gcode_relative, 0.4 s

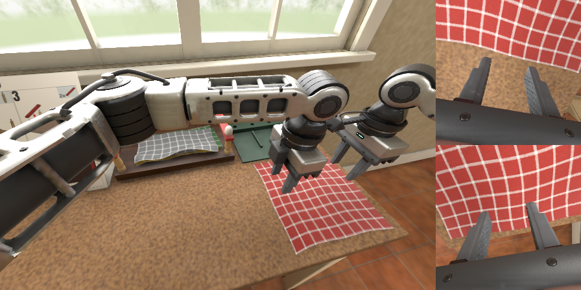R 413 -302 80, 1 1 -100, 97 24 1, 43. L 371 -137 81, 1 1 -100, -97 -25 -1, 42. Base. Head 2 42. Camera 123 3 406, 74 3 -67, 3 -100 0

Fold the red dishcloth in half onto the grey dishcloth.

T1 G91 G1 X1.9 Y-26.6 Z-38.8 A0.0 B0.7 C-2.8 S43.5
T2 G91 G1 X3.8 Y-26.0 Z-39.0 A-0.4 B0.9 C-0.1 S42.3
